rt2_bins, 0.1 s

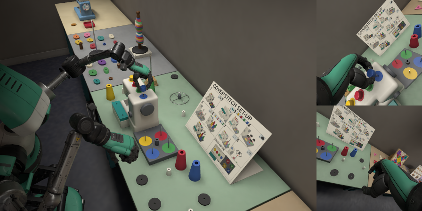R 559 -260 326, 1 0 -100, 100 0 1, 29, tips 15 16 124, 15 77 125, 7 43 74, -10 40 66, -21 39 60. L 667 208 285, -1 1 -100, -100 -1 1, 22, tips 14 -29 124, 23 -66 125, 6 -66 125, -10 -43 56, -22 -42 51. Base. Camera 587 -825 1008, 12 77 -63, 99 -15 0

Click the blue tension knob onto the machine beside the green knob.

0 128 128 128 128 128 128 177 128 128 128 128 128 128 128 128 128 128 128 128 128 128 128 128 128 123 128 128 128 236 128 128 128 128 128 128 128 128 128 128 128 128 128 128 128 128 128 128
